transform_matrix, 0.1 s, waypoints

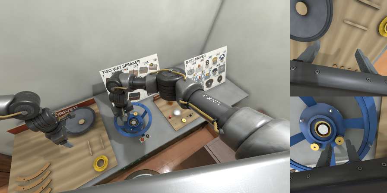R 493 59 100, 0 0 -100, -38 93 0, 35. L 398 354 132, 0 0 -100, -91 -42 0, 88. Base. Camera 125 -11 763, 61 -9 -79, -15 -99 0
right matrix: -0.927 -0.375 0.002 0.493 -0.375 0.927 -0.003 0.059 -0.001 -0.003 -1.000 0.100; gripper: 0.035
left matrix: 0.423 -0.906 0.001 0.398 -0.906 -0.422 0.003 0.354 -0.002 -0.003 -1.000 0.132; gripper: 0.088
base: 0.000 0.000 0.000

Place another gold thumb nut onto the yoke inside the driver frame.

right matrix: -0.834 -0.551 -0.001 0.490 -0.551 0.834 -0.002 0.029 0.002 -0.001 -1.000 0.139; gripper: 0.036
left matrix: 0.415 -0.910 -0.007 0.398 -0.910 -0.415 -0.001 0.354 -0.002 0.007 -1.000 0.132
